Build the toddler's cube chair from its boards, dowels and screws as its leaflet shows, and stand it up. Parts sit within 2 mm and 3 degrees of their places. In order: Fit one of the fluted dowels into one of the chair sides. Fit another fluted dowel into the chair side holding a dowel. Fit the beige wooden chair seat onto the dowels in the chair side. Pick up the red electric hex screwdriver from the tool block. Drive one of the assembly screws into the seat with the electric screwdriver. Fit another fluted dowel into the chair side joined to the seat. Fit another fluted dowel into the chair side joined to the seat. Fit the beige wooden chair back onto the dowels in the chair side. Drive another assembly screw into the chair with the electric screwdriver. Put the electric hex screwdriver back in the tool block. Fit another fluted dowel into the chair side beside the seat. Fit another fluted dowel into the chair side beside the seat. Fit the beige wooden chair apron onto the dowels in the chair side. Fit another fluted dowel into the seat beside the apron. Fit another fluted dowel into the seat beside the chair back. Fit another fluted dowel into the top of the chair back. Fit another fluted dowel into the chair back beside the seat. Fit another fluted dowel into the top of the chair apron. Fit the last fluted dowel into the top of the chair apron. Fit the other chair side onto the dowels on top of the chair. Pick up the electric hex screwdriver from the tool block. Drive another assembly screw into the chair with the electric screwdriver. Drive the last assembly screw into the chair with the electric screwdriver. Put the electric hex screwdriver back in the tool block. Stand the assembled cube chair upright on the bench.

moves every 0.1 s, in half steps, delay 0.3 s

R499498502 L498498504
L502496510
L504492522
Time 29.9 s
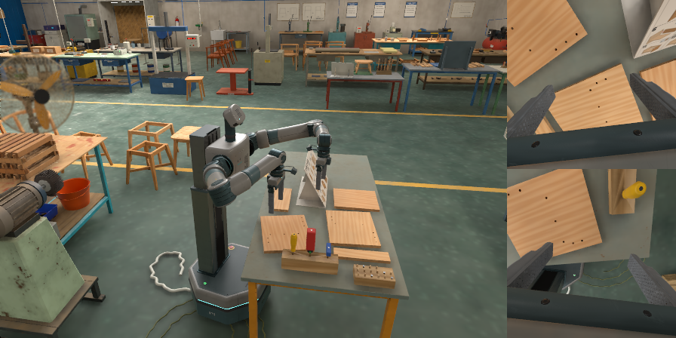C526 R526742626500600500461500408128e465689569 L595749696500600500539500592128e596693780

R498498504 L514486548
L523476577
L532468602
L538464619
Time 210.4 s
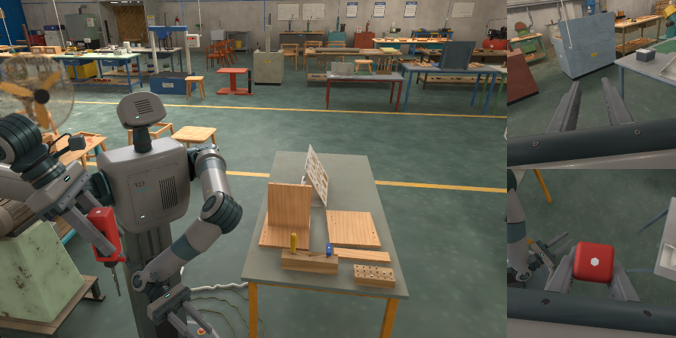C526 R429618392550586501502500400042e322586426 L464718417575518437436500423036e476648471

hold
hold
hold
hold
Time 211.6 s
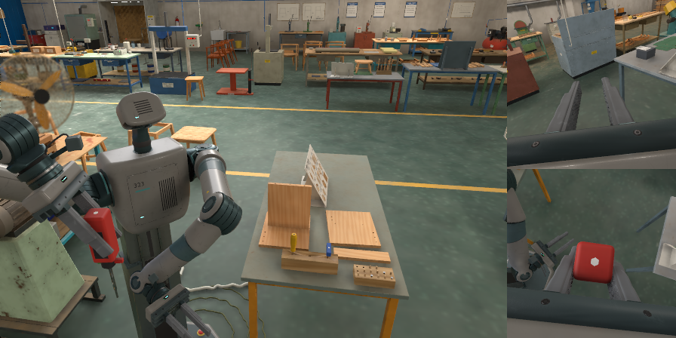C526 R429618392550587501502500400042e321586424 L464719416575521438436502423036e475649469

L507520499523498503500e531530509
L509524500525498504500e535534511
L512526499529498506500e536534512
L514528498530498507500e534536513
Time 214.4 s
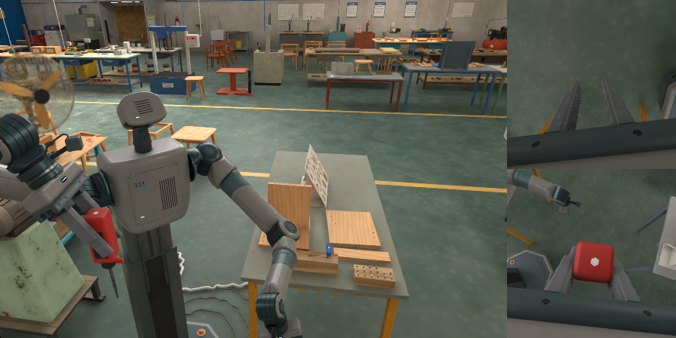C526 R429618391550586501502500400042e321586424 L533775437528596501404528502036e526706519

L629558639511526513500e521526594
L625552646510526512500e519522593
L620546650508526511500e517518592
L616540655507524508500e514512591
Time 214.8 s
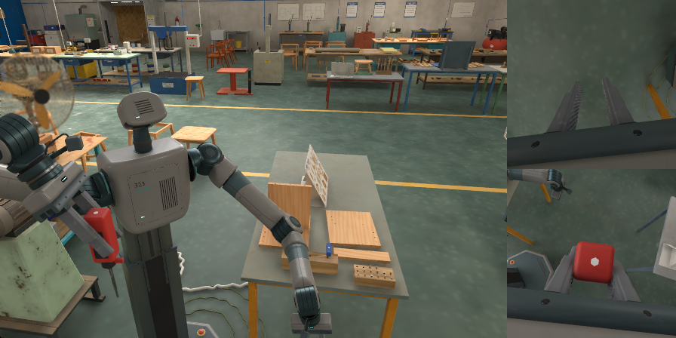C526 R429618391550586501502500400042e321586424 L556786458518598506403517519036e531713536

L610534656507524508500e511508587
L605528658506524505500e511504582
L599522657506524505500e510500580
L591514655505522503500e510496577
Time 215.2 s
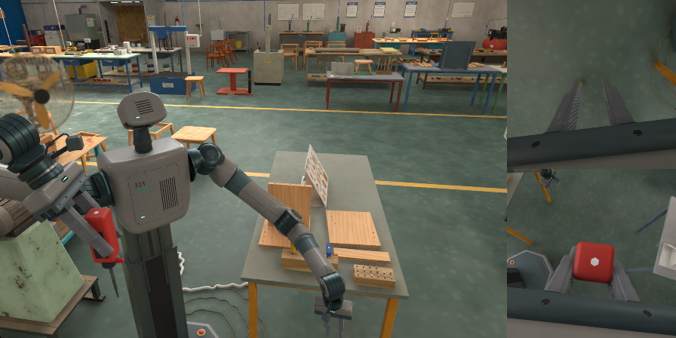C526 R429618392550587501502500400042e321586424 L577794483513599508406509534036e534716553

L584508652506522501500e508492572
L579502647506522501500e506490566
L571498641506520501500e505490559
L566494633504520500500e505488556
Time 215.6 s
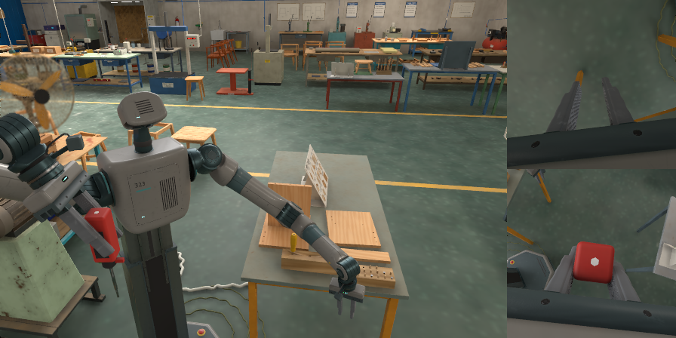C526 R429618392550587501502500400042e321587424 L594798509510599510412504547036e536716569

L559490625505518498500e504488554
L554488618505518498500e505486547
L548484608505516498500e503486542
L541482598505514498500e504486536
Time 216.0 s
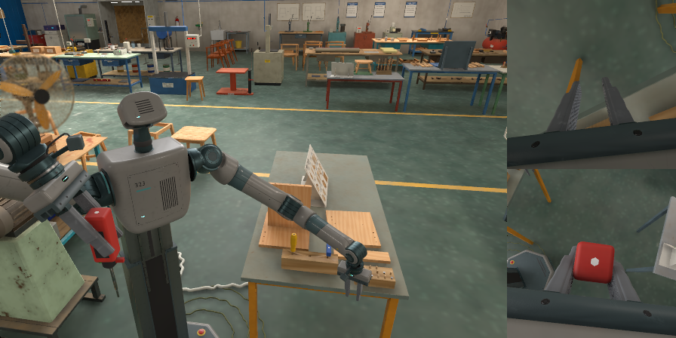C526 R429618392550587501502500400042e321586424 L606799533511599511418502557036e538715581

L534482587505512498500e502488530
L530484576504512497500e503488529
L525484565504510497500e502490522
L520486553503508499500e502492514
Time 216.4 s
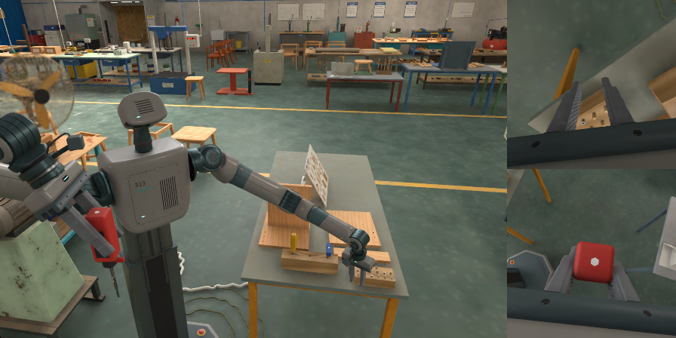C526 R429618392550587501502500400042e321586424 L615796551512598513424501565036e538712589

L515486544503506499500
L510490532
L505494521501504498500
hold
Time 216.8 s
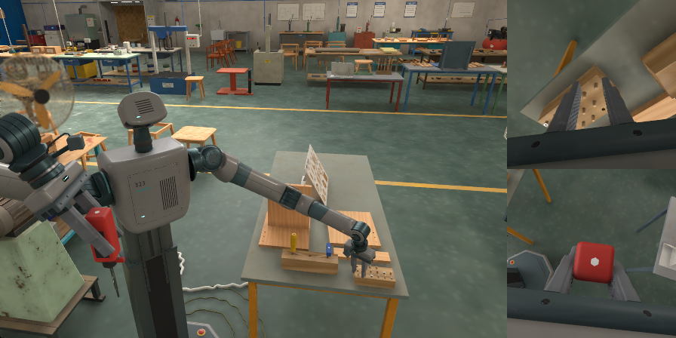C526 R429618392550587501502500400042e321586424 L620794562514598514428500569036e538710595

hold
L499496502500500500500
hold
L497496501
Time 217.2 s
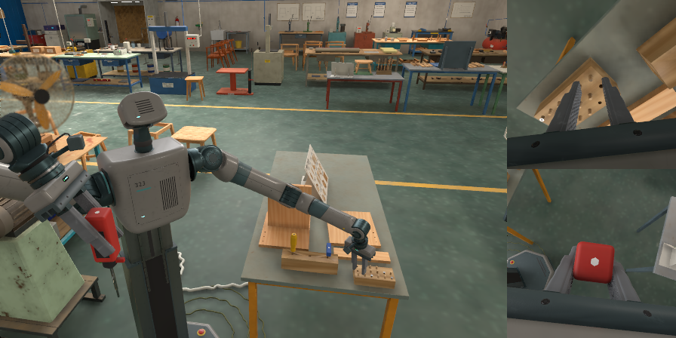C526 R429618392550587501502500400042e321586424 L621794565515598514429500571036e538709597

hold
L497496501500500500480
hold
hold
hold
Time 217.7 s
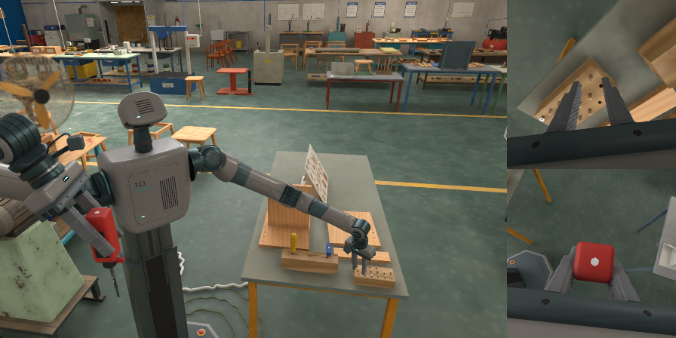C526 R429618392550587501502500400042e321586424 L621794565515598515429500571036e539709597

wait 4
L494496499
hold
hold
hold
L497508501
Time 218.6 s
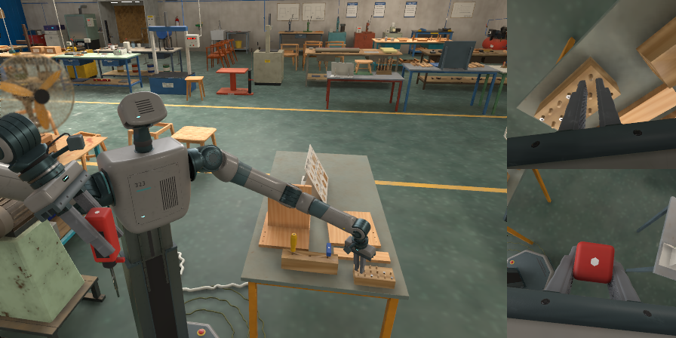C526 R429618392550587501502500400042e321586424 L621793565514598515429500571016e539709597

L497520501
L497528501
L498526499
L497518501
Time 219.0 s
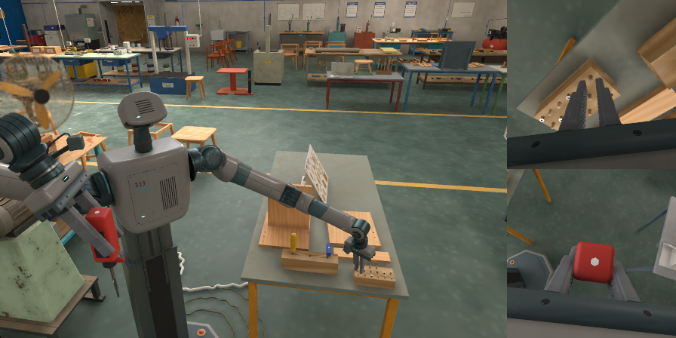C526 R429618392550587501502500400042e321586424 L621794565514598515429500571016e538709597

hold
hold
hold
L497496501501500498484
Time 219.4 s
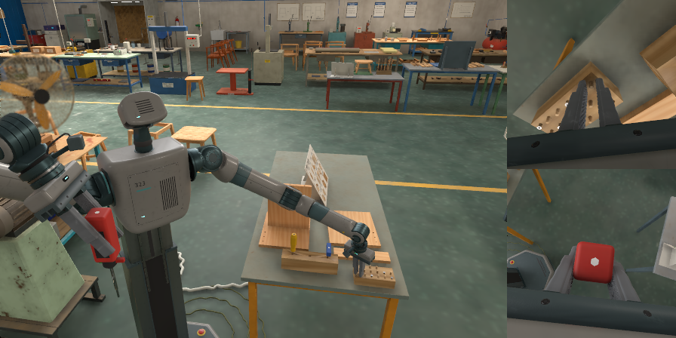C526 R429618392550587501502500400042e321586424 L621799565514598515429500571016e538711594

hold
hold
hold
L497496501
L497484501
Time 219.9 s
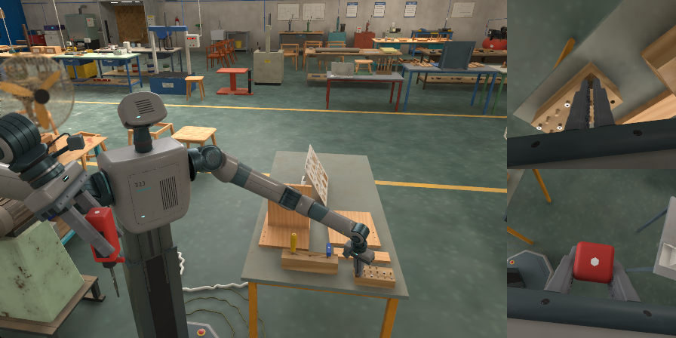C526 R429618392550587501502500400042e321586424 L621799565515598515429500571006e538711594

L497466501
L497436501e506484519
L496410503
L492384507499498502500
L484372514499496502500
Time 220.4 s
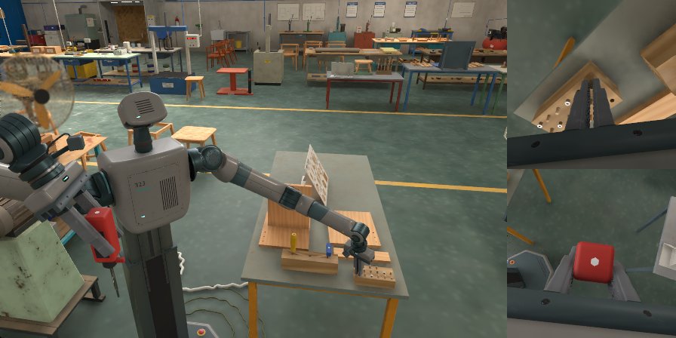C526 R429618392550587501502500400042e321586424 L621797565515598515429500571006e538710596

L466372530499490502500e504450570
L447378545499486502500e495450583
L436384555499482502500
L431386559501482503500
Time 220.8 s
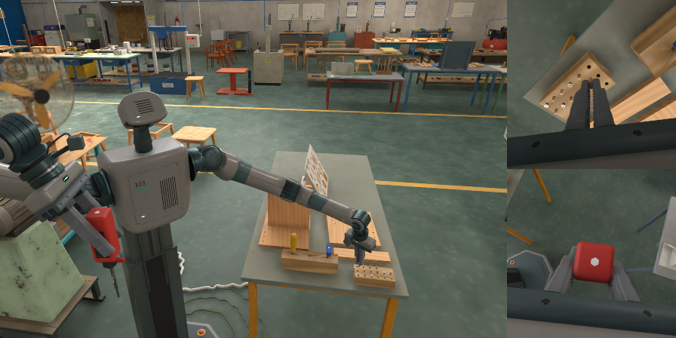C526 R429618392550587501502500400042e321586424 L620780566515598515429500570006e539704604

L430388561501482503500e484430587
L430388561501482503500e481432580
L430388561501480503500e475450570
L428392562501480503500e470474559
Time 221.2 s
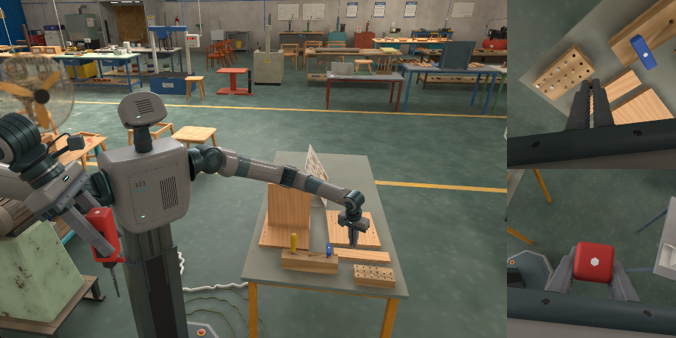C526 R429618392550587501502500400042e321586424 L611760574514598516423501564006e538694620

L419412569501478503500e456514549
L410434577501476503500e446526553
L403466587501472503500e434522563
L398490592501470503500e426506574
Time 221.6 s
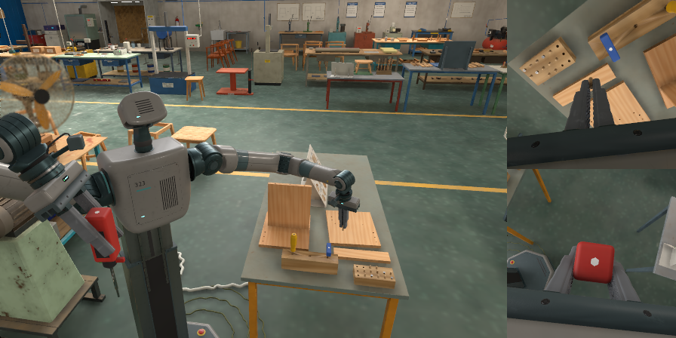C526 R429618392550587501502500400042e321586424 L600741584513598517417501555006e533685634

L395508594501470503500e416496580
L394514596502470501500e408484585
L391516597502470501500e401484582
L391516597502470501500e393502571
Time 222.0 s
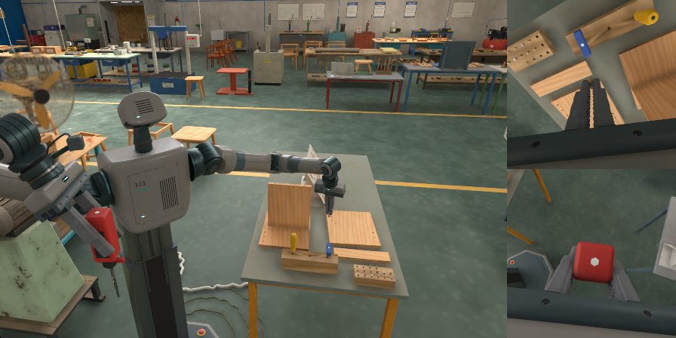C526 R429618392550587501502500400042e321586424 L585733597510598518409501542006e522690645

L391518597501468503500
L391518597501468503500
L391520597501470503500
L392524595502470501500
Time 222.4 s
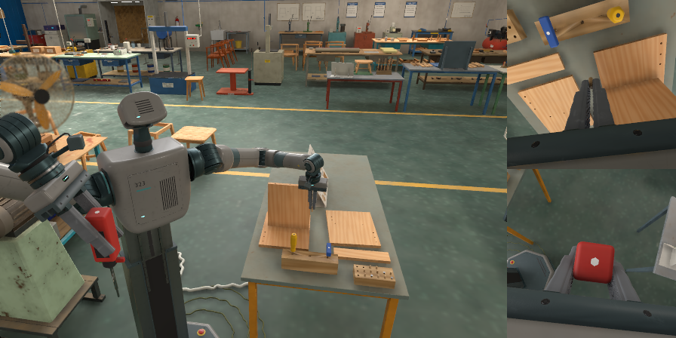C526 R429618392550587501502500400042e321587424 L567736613507598520404501526006e504689659

L398540589502472501500
L406560582502474501500
L418582570500478500500e383536505
L430600561500482500500
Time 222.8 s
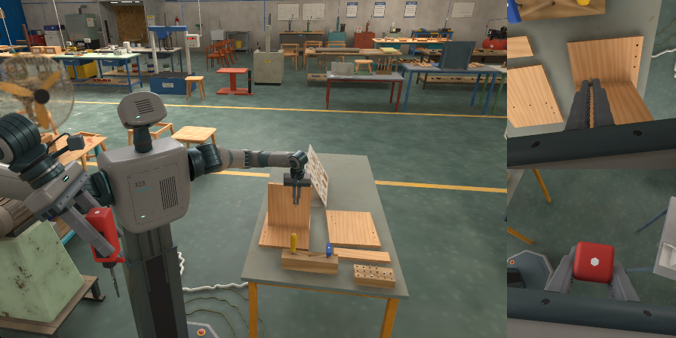C526 R429618392550587501502500400042e321587424 L549740629502598520400500509006e483695667

L437612555500484500500
L439616552500484500500e406552476
L439616552500484500500e410556469
L440616550501484498500e414552467
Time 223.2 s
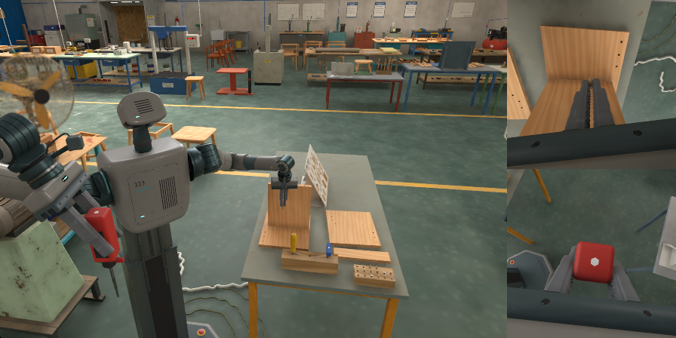C526 R429618392550587501502500400042e322586424 L535752642499598521400500494006e462700669

L442616551501484498500e423538471
L442614551501484498500e430534470
L446610548500484500500e440532471
L451604542500488500500e452530471
